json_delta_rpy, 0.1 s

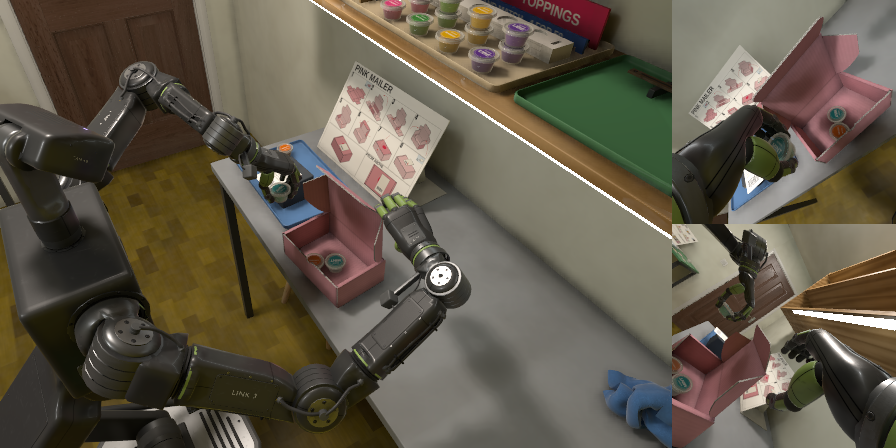R 591 -154 1052, 34 72 -61, -12 68 72, 68, tips 15 5 124, 21 88 125, 4 88 125, -13 89 122, -27 89 109. L 466 104 1006, 4 6 -100, -99 11 -3, 31, tips 15 -22 124, 21 -67 125, 4 -70 126, -12 -68 121, -27 -66 109. Base. Camera 89 -751 1775, 38 62 -68, 85 -52 0

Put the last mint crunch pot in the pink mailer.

{"left": {"position": {"x": 13.3, "y": -8.5, "z": -20.1}, "rotation": {"roll": 0.2, "pitch": -0.2, "yaw": -3.2}, "grip": 0.17, "ring": {"ring_x": -1.2, "ring_y": -1.5, "ring_z": 0.2}}}
